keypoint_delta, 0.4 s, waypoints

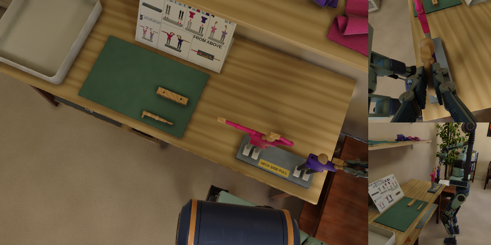R 547 1149 170, -68 67 29, 39 -1 92, 12. Base. Camera 1481, 0 96 27, 100 0 0

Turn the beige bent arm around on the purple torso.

R503481498504500511495500490 B500500500
